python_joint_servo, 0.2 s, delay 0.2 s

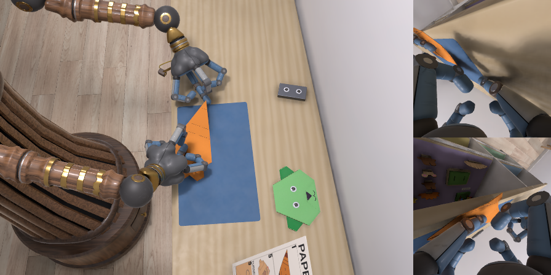R joints 37 -10 -25 90 49 -75 -89, 551 -85 13, 33 72 -61, 26 55 79, 13, tips 0 1 178, 34 0 132, 0 34 132, -34 0 132. L joints -82 -10 74 84 59 -56 -73, 626 85 17, 40 -68 -62, -31 53 -79, 15, tips 0 0 179, 34 0 132, 0 -34 132, -34 0 132. Torso joints 559. Base. Camera 677 -626 1077, -5 47 -88, 100 -2 -6
right.servo_j([0.651, -0.168, -0.432, 1.576, 0.854, -1.302, -1.551])
right.gripper.move(0.013)
right.move_thumb(0.000, 0.001, 0.178)
right.move_index(0.034, 0.000, 0.132)
right.move_middle(0.000, 0.034, 0.132)
right.move_ring(-0.034, 0.000, 0.132)
left.servo_j([-1.423, -0.172, 1.297, 1.466, 1.032, -0.980, -1.272])
left.gripper.move(0.015)
left.move_thumb(0.000, 0.000, 0.179)
left.move_index(0.034, 0.000, 0.132)
left.move_middle(0.000, -0.034, 0.132)
left.move_ring(-0.034, 0.000, 0.132)
torso.move(0.559)
base.move(0.000, 0.000, 0.000)

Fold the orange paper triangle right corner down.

right.servo_j([0.650, -0.167, -0.433, 1.573, 0.853, -1.299, -1.549])
right.gripper.move(0.015)
right.move_thumb(0.000, -0.001, 0.179)
right.move_index(0.035, 0.000, 0.132)
left.servo_j([-1.353, -0.232, 1.095, 1.562, 1.002, -0.902, -1.123])
left.move_middle(0.000, -0.035, 0.132)
